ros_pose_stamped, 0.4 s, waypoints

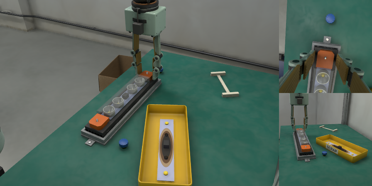R 524 -490 69, 0 0 -100, -2 -100 0, 62. Camera -242 -914 578, 70 42 -57, 49 -87 -4
pose: {position: {x: 0.5243, y: -0.4899, z: 0.0693}, orientation: {x: -1.000, y: 0.010, z: 0.000, w: 0.002}}
gripper: {position: 0.0615}

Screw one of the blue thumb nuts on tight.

pose: {position: {x: 0.5619, y: -0.4898, z: 0.1029}, orientation: {x: -0.985, y: -0.172, z: -0.002, w: 0.001}}
gripper: {position: 0.0425}
